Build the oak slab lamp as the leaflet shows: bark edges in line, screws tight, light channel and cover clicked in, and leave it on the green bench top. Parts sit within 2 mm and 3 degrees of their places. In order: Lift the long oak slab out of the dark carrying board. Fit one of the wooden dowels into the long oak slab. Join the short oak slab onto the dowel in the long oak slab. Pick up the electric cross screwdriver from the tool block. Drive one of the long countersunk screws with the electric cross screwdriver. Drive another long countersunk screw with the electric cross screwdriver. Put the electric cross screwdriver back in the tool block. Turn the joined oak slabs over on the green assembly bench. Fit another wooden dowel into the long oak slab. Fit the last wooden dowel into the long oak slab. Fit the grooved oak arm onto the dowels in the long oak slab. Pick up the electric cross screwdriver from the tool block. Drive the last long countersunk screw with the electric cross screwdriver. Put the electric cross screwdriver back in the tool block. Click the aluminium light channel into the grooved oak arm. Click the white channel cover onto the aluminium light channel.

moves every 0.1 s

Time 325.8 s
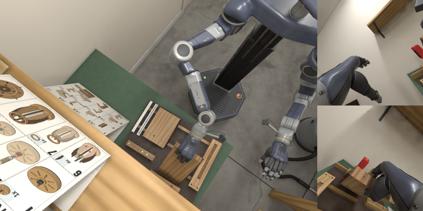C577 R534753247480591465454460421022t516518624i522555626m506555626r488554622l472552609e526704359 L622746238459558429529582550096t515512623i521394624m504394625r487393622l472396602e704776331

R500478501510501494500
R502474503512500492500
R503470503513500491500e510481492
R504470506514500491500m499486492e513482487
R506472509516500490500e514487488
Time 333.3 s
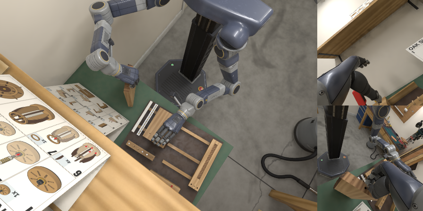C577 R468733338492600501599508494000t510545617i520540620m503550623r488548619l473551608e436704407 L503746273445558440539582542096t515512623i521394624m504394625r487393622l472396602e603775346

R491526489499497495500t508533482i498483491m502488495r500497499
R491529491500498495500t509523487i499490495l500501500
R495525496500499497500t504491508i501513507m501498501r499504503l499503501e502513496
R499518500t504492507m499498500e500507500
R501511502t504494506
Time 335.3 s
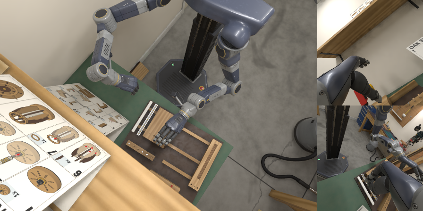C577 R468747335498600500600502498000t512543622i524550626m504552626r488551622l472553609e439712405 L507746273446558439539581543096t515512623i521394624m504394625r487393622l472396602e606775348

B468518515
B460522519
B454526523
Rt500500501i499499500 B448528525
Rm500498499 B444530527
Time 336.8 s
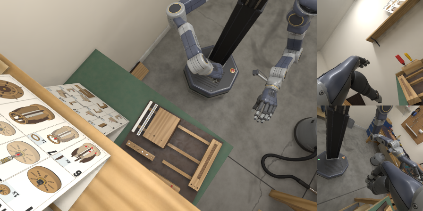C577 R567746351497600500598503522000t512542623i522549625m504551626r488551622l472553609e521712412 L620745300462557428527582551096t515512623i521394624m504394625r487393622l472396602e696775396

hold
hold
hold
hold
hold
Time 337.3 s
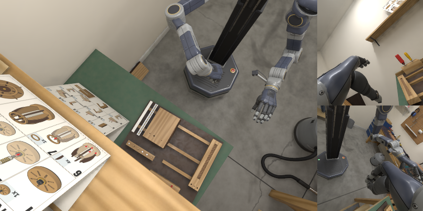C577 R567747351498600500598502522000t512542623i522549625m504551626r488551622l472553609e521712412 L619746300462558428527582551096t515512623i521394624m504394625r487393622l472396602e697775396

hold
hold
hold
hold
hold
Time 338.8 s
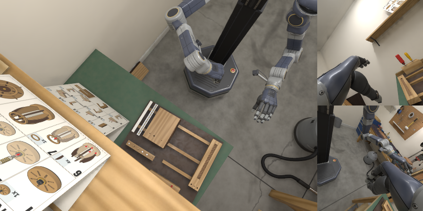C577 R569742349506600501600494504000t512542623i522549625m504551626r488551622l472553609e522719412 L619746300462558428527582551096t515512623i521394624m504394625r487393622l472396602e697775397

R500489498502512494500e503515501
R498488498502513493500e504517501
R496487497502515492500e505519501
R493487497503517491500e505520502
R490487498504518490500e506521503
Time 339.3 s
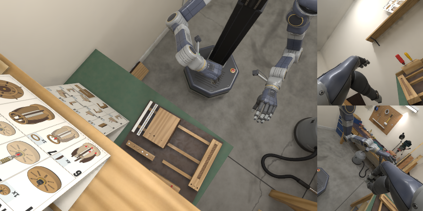C577 R567735347521598502595480475000t512542623i522549625m504551626r488551622l472553609e524729413 L619746300462558428527582551096t515512623i521394624m504394625r487393622l472396602e697775396

R487487498505519488500e507521503
R483487499506521487500e507521504
R479489500507522486500e508522504
R474491500508523484500e509522505
R470493501510524483500e510521505
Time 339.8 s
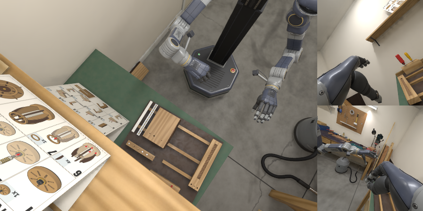C577 R556729345548588500568463437000t512542623i522549625m504551626r488551622l472553609e528741416 L619746300462558428527582551096t515512623i521394624m504394625r487393622l472396602e697775396

R466495503511525481500e511522506
R462499506512526479500e512523507
R458504508513527477500e513522508
R455509511514527476500e513521508
R452514515515528474500e513520508
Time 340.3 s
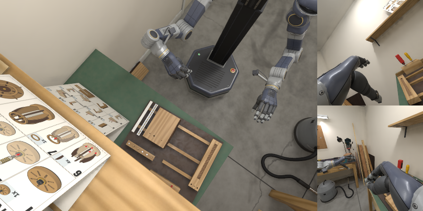C577 R535730348578562487511467406000t512542623i522549625m504551626r488551622l472553609e535753420 L619746300462558428527582551096t515512623i521394624m504394625r487393622l472396602e697775397

R450519519515528472500e514519509
R449525524515528471500e514518509
R449531529516527470500e514517509
R451537533516527468500e514516509
R453542538516527467500e514515510
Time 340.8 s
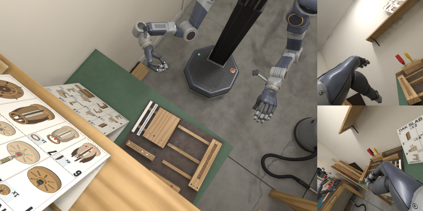C577 R507745361587520455452508412000t512542623i522549625m504551626r488551622l472553609e543763425 L619746300462558428527582551096t515512623i521394624m504394625r487393622l472396602e697775397

R457547544515527466500e514515511
R461550549514528465500e514514511
R465553554514528465500e513512510
R470555558513528466500e511510510
R471553562510528472500e508508510
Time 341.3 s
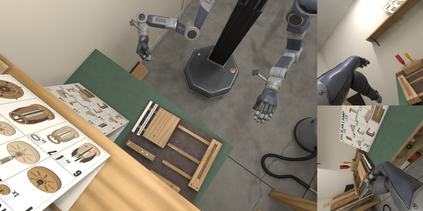C577 R485773389553489416439564453000t512542623i522549625m504551626r488551622l472553609e550771432 L619746300462558428527582551096t515512623i521394624m504394625r487393622l472396602e697775396

R471548565507529479500e505506508
R470543568504531487500e503505507
R470538571503531495500e501503506
R474535573505530500500e499502506
R481534573506529500500e500502505
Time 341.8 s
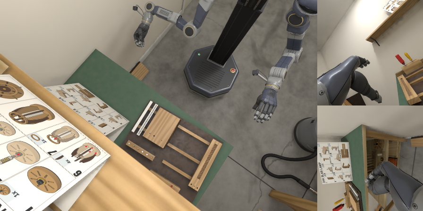C577 R467795426498491400436576495000t512542623i522549625m504551626r488551622l472553609e551773436 L619746300462558428527582551096t515512623i521394624m504394625r487393622l472396602e697775396

R490534572506528500500e500502505
R497533570507526499500e500502504
R504531566507523498500e500502504
R509529562507521497500e500502504
R513527556507520497500e500501503
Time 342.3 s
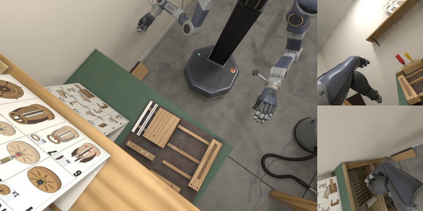C577 R466813463454504411445577532000t512542623i522549625m504551626r488551622l472553609e551774439 L619746300462558428527582551096t515512623i521394624m504394625r487393622l472396602e697775396

R516524550507518497500e500501502
R517521543506515496500e500501502
R517519538505513496500e500501503
R517516532504511497500e500500502
R515513526504509497500e500500501
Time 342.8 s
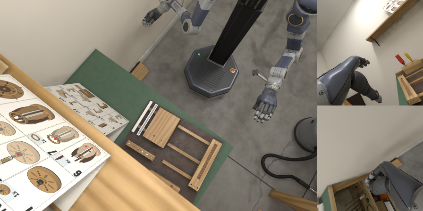C577 R474824484434515426460576551000t512542623i522549625m504551626r488551622l472553609e551775440 L619746300462558428527582551096t515512623i521394624m504394625r487393622l472396602e697775396

R512510519503507498500e500500501
R509506513502505498500
R506503508
hold
R501500501
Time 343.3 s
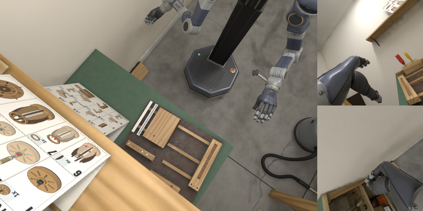C577 R477827489430519431465575556000t512542623i522549625m504551626r488551622l472553609e551775441 L619746300462558428527582551096t515512623i521394624m504394625r487393622l472396602e697775396

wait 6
R501501500 L501500501
R501503500e499502498 L501502501e500503499
R500505501e498505498 L501506501e500506499
R500508501e499509499 L501509501e500510499
R501512501e500512499 L501511501e500512499
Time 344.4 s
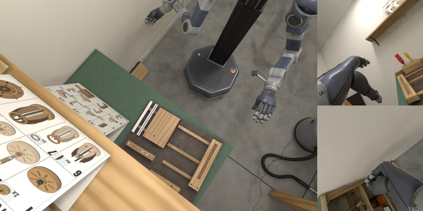C577 R477830489430519431465575556000t512542623i522549625m504551626r488551622l472553609e551777441 L619748300462558428527582551096t515512623i521394624m504394625r487393622l472396602e697778396

R501515501e501516499 L501514501e500516499
R501518501e501519499 L501518501e500519499
R500521500e500521499 L501521501e500521500
R500524500e500521500 L501523500e499522502
R500526501e501521501 L500526500e498523504
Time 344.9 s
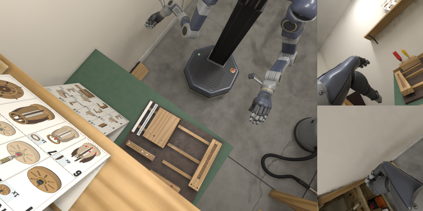C577 R477841489430519431465575556000t512542623i522549625m504551626r488551622l472553609e551788441 L619759300462558428527582551096t515512623i521394624m504394625r487393622l472396602e697788397

R501524501e501521501 L500525501e498522503
R501521501e500520499 L501521501e500521501
R501519500e500520499 L501518501e501520499
R500519500e500520499 L501519501e501520499
R500520501e500520499 L501520501e500520500
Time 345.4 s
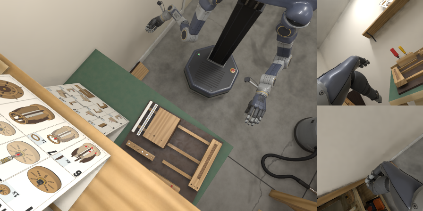C577 R477853489430519431465575556000t512542623i522549625m504551626r488551622l472553609e551799441 L619771300462558428527582551096t515512623i521394624m504394625r487393622l472396602e696800398

R500521501e500520500 L501520501e500521500
R501519501e500520499 L501519501e500520499
R501520501e500520499 L501520501e500520500
R500520500e500520499 L501520501e500520499
R500519500e500521499 L500519500e500520498
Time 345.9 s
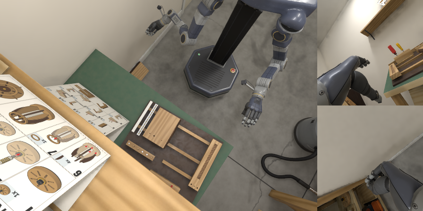C577 R477864489430519431465575556000t512542623i522549625m504551626r488551622l472553609e551810442 L619783300462558428527582551096t515512623i521394624m504394625r487393622l472396602e696811398

R501520500e500521499 L500520500e500521499
R501520501e500521499 L501521501e500521500
R500521501e500521500 L501521501e500521501
R500521501e500520500 L501520501e500521500
R501520501e501520499 L501520501e500520499
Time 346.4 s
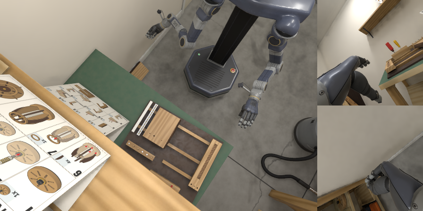C577 R477876489430519431465575556000t512542623i522549625m504551626r488551622l472553609e551822442 L619794300462558428527582551096t515512623i521394624m504394625r487393622l472396602e696822398

R501519500e501520499 L501519501e500520499
R500519500e500520499 L501519501e500520499
R500521501e500520499 L500521501e499521500
R500521501e500521499 L500521500e500521500
R501520500e500521499 L501519500e500520499
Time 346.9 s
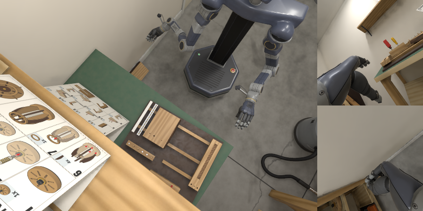C577 R477887489430519431465575556000t512542623i522549625m504551626r488551622l472553609e551833442 L619805300462558428527582551096t515512623i521394624m504394625r487393622l472396602e696833398

R501520500e500520499 L501520501e500520500
R500520500e500520499 L501520501e500520500
R500520501e500521500 L501520501e500521500
R500521501e500521499 L500520501e500521499
R501521501e500521499 L500521500e500521500
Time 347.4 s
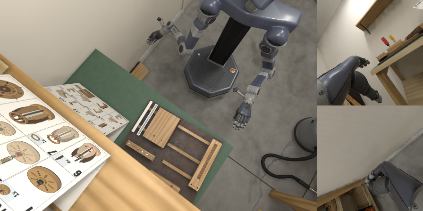C577 R477898489430519431465575556000t512542623i522549625m504551626r488551622l472553609e551844442 L619817300462558428527582551096t515512623i521394624m504394625r487393622l472396602e696845398

R501519500e500520499 L501519500e500520499
R500518500e501520499 L501518501e500520499
R500520500e500520499 L501520501e500520500
R500520501e500520499 L501520501e500520499
R500521501e500521500 L501521500e500521500
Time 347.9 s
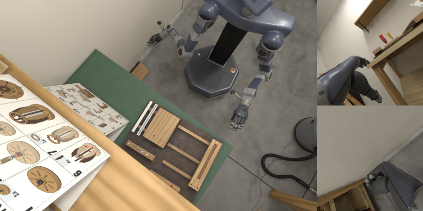C577 R477909489430519431465575556000t512542623i522549625m504551626r488551622l472553609e551855441 L619828300462558428527582551096t515512623i521394624m504394625r487393622l472396602e696856398

R501520501e501521499 L500520500e500521499
R501520500e500521499 L500520501e500521499
R500521500e500521499 L501521501e500521500
R500521500e500521499 L501521501e500521500
R501519501e500521499 L500519500e501520498
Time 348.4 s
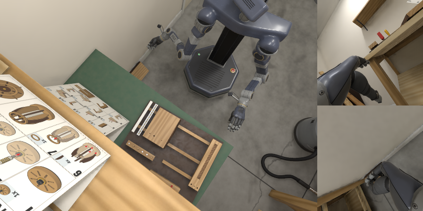C577 R477920489430519431465575556000t512542623i522549625m504551626r488551622l472553609e551867441 L619838300462558428527582551096t515512623i521394624m504394625r487393622l472396602e696868398

R500516500e500520498 L500515500e501519495
R500512500e500517497 L501512501e502516496
R500509500e500512498 L501509501e501511498
R500506501e500506499 L501506501e500506500
R500503501
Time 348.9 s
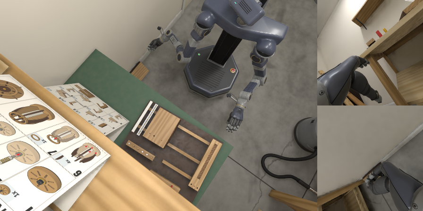C577 R477927489430519431465575556000t512542623i522549625m504551626r488551622l472553609e551875441 L619845300462558428527582551096t515512623i521394624m504394625r487393622l472396602e697875396

hold
hold
hold
R501501500 L500501500
R501504500e501504499 L500504500e499504500
R500508500e500509499 L500508500e500509500
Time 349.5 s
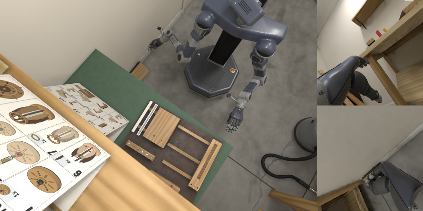C577 R477928489430519431465575556000t512542623i522549625m504551626r488551622l472553609e551876441 L619846300462558428527582551096t515512623i521394624m504394625r487393622l472396602e697876396

R500513500e500514499 L501513501e500514499
R500517500e500518499 L501517501e500518500
R500521501e500520500 L501521501e500521501
R500525501e500521501 L500525500e499522503
R501526500e501521501 L500526500e498523504
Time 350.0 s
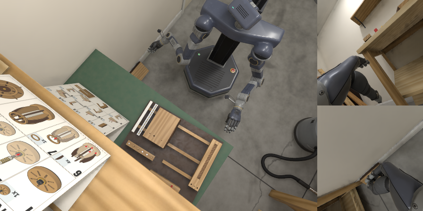C577 R477938489430519431465575556000t512542623i522549625m504551626r488551622l472553609e551885441 L619857300462558428527582551096t515512623i521394624m504394625r487393622l472396602e696886397

R501523500e501521500 L501522500e499522502
R500520500e500521499 L501520501e500521500
R500520500e500521499 L500520501e501521499
R500521500e500521499 L500520500e500521499
R500521501e500521500 L500521500e500521500
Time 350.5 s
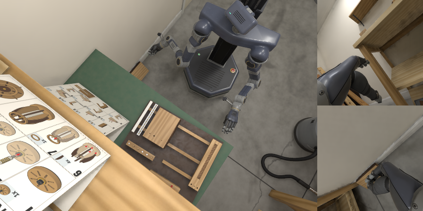C577 R477951489430519431465575556000t512542623i522549625m504551626r488551622l472553609e551897441 L619869300462558428527582551096t515512623i521394624m504394625r487393622l472396602e696897398

R500520501e500521500 L501520501e500521500
R500520500e500521499 L501520501e500521500
R500521500e500521499 L501521500e500521500
R500520500e500521499 L500520500e500521499
R501520501e500521499 L500520501e500521499
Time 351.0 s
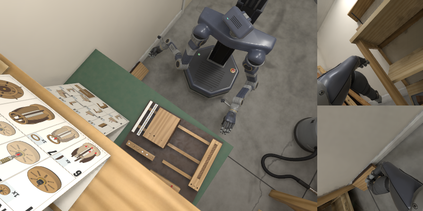C577 R477962489430519431465575556000t512542623i522549625m504551626r488551622l472553609e551908441 L619881300462558428527582551096t515512623i521394624m504394625r487393622l472396602e696909398

R501521500e500521499 L501520501e500521500
R500521500e500521499 L501521500e500521500
R500522500e501521500 L500521500e500521500
R500521501e501521500 L500521500e500520500
R500520501e500520500 L500520501e500520500
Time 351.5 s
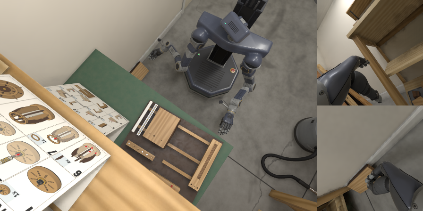C577 R477974489430519431465575556000t512542623i522549625m504551626r488551622l472553609e551920442 L619892300462558428527582551096t515512623i521394624m504394625r487393622l472396602e696920398

R500519500e500520499 L501519501e500520500
R500519500e500520498 L501519501e500520499
R500520500e500521499 L501520500e500521499
R500519500e500521498 L500518500e501520498
R500515500e500520497 L500515500e502519495
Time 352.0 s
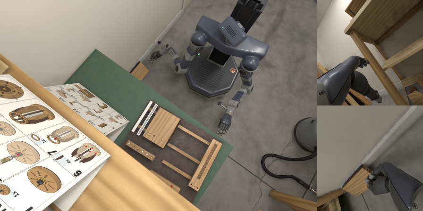C577 R477985489430519431465575556000t512542623i522549625m504551626r488551622l472553609e551931441 L619903300462558428527582551096t515512623i521394624m504394625r487393622l472396602e696932397

R500509500e500514498 L500510500e502513496
R500505500e500506499 Le501506499
L500501501
hold
hold
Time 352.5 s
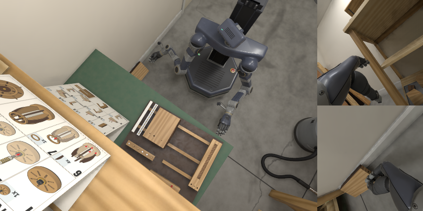C577 R477987489430519431465575556000t512542623i522549625m504551626r488551622l472553609e551935441 L619906300462558428527582551096t515512623i521394624m504394625r487393622l472396602e697935396

hold
R499502500m500499499r500501500
R497505500t500491501i500508501m500508500r499509501l499508501
R495508501499499501500t500477502i501521502m500519501r499523501l498519502
R492511501t500470501i500529501m500528500r500526500l500528500
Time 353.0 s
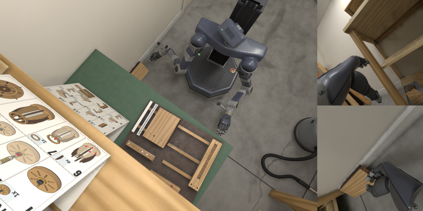C577 R476990490431518430464576555019t512529624i523562627m504563627r487566623l471566611e550935442 L619906300462558428527582551096t515512623i521394624m504394625r487393622l472396602e697935396

R490515501499499502500t501477500i499520500m500520499r501518499l501522499
R488516501499499502500i498515498m500514498r501512499
R488517502499499502500m500506499l501506499
R487517502499498501500t501498500
R488516501499498501500i500502500r500502500
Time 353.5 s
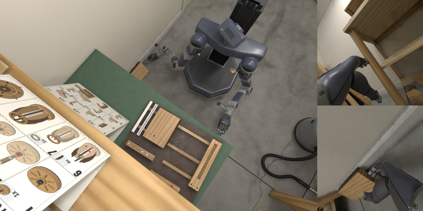C577 R469999490433514427460576552056t513511624i521582625m504582625r488582622l472585609e546935451 L619906300462558428527582551096t515512623i521394624m504394625r487393622l472396602e697935396

R490515501
R491513500500500501500t501501500
R492511500
R494510499t501501501
R494508499
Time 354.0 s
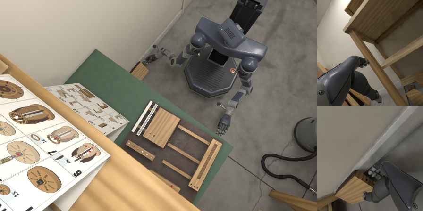C577 R465999490433513427459575551056t514511624i521582625m504582625r488583622l473585609e541934458 L619906300462558428527582551096t515512623i521394624m504394625r487393622l472396602e697935396

R494507500
R495506500t501500500
R498504500
R499503500
hold
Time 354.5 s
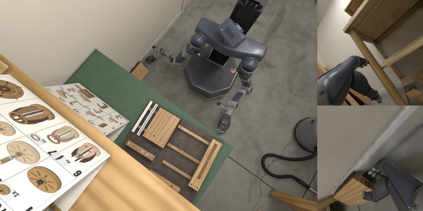C577 R463999490433513427459575552056t515511624i521582625m504582625r488583622l473585609e539933461 L619906300462558428527582551096t515512623i521394624m504394625r487393622l472396602e697935396

hold
hold
R497500497
R495501494
R492501491
R489501489
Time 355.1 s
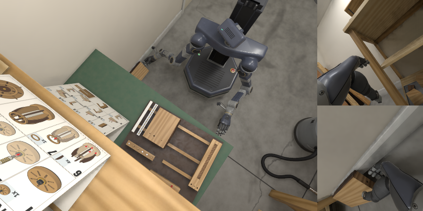C577 R461999487433513427459575552056t515511624i521582625m504582625r488583622l473585609e539933460 L619906300462558428527582551096t515512623i521394624m504394625r487393622l472396602e697935396

R488501488
R489501488
R489501487499499500500
R489501488
R489501488500500500500
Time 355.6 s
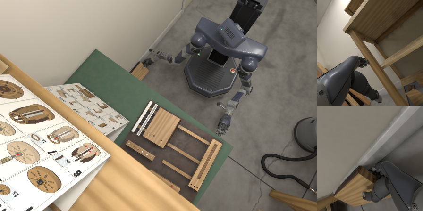C577 R455999481433512427458576551056t515511624i521582625m504582625r488583622l473585609e537932460 L619906300462558428527582551096t515512623i521394624m504394625r487393622l472396602e697935396

R489501488
R490501490
R493500493
R497500497
hold
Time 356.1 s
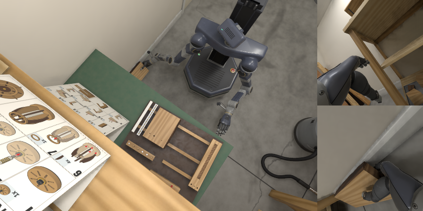C577 R450999476433513427459575551056t515511624i521582625m504582625r488583622l473585609e536931459 L619906300462558428527582551096t515512623i521394624m504394625r487393622l472396602e697935396

hold
hold
Rt500505500i500495500m500495500r500495500l500496500
hold
Rt500505500i500495500m500495500r500495500l500496500
Rt500504500i500495500m500495500r500495500l500496500
